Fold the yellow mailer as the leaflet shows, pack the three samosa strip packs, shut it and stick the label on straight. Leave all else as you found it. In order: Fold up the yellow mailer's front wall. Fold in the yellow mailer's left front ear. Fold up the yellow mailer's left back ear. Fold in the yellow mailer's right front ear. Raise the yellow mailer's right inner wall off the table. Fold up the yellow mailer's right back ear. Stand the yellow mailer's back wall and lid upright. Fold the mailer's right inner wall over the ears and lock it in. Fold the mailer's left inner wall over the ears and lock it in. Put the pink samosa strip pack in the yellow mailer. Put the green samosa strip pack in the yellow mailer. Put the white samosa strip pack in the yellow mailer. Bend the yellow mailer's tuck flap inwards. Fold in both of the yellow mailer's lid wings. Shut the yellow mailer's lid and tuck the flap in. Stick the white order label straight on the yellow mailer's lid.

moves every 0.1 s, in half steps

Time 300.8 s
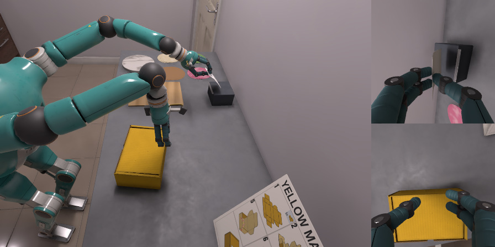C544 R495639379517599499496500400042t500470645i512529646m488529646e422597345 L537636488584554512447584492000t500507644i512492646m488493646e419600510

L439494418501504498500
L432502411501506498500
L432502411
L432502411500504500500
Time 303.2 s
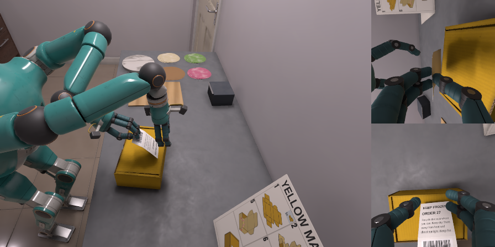C544 R495639380517599499496500400042t500470645i512529646m488529646e422597345 L470638380586550497450586502000t500507645i512491646m488494645e428586453

hold
L500502500499500497500
L499508502500500493500
L496516502501500488500
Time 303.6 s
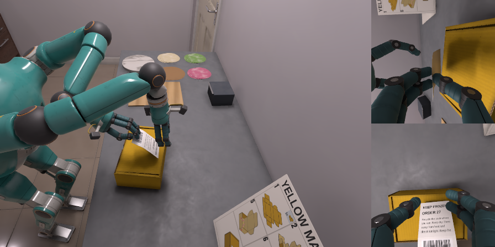C544 R495639380517599499496500400042t500470645i512529646m488529646e422597345 L470638380588548496452588502000t500507645i512491646m488494645e428587452

L491526503500502478500
L488536504498502470500
L488538504498502474500
L492532502498500484500i500504499m500503499
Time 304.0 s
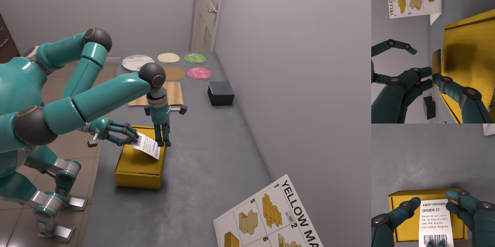C544 R495639379517599499496500400042t500470645i512529646m488529646e422597345 L468645380595532495468595502000t500507645i512491646m488494645e429591447

L494528501500500500500
L493524500501500517500
L492520502502500530500
L493518500503500536500
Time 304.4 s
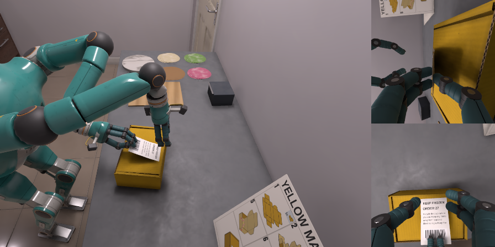C544 R495639379517599499496500400042t500470645i512529646m488529646e422597345 L466651380591541495459591502000t500507645i512492646m488494646e430593448

L496514499502500530500
L497508501501500517500
L499504502500500507500
hold
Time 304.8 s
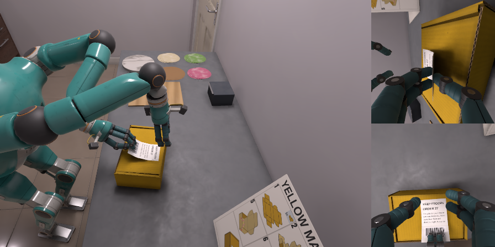C544 R495639380517599499496500400042t500470645i512529646m488529646e422597345 L465653381584554495446584503000t500507645i512492646m488494646e431593451

hold
hold
R490510501501500503500 Lt500498499i500502499m500502499
R477522499500500507500 Lt500501500i500501500m500501500
